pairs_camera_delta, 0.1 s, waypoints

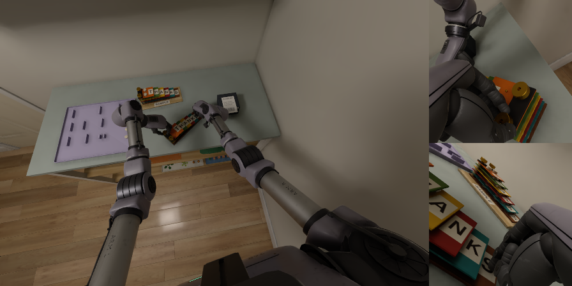R -111 -182 895, -27 13 95, -72 -68 -11, 0, tips 21 44 80, 20 41 121, 5 43 75, -11 40 66, -27 37 60. L -272 -57 783, 0 36 93, -95 28 -11, 14, tips 18 -31 124, 22 -60 125, 5 -60 124, -12 -43 56, -28 -39 52. Base. Head -17 69. Camera 784, 0 -36 -93

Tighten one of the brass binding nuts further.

R: position x=+1 y=+5 z=+3 rotation rx=-0.2 ry=+0.0 rz=-0.5 thumb thumb_x=+0 thumb_y=+0 thumb_z=+0 index index_x=+0 index_y=-1 index_z=+0 middle middle_x=+0 middle_y=+1 middle_z=+1 ring ring_x=+0 ring_y=+0 ring_z=+0 little little_x=+0 little_y=+0 little_z=+0 | L: position x=+1 y=+1 z=-1 rotation rx=-0.1 ry=+0.1 rz=+0.2 grip=+2 thumb thumb_x=+1 thumb_y=+2 thumb_z=-1 index index_x=+0 index_y=-1 index_z=+0 middle middle_x=+0 middle_y=-1 middle_z=+0 ring ring_x=+0 ring_y=+1 ring_z=+0 little little_x=+0 little_y=+1 little_z=+1 | base forward=+0 left=+0 turn_left=+0.0 | head pan=+0.1 tilt=+0.0
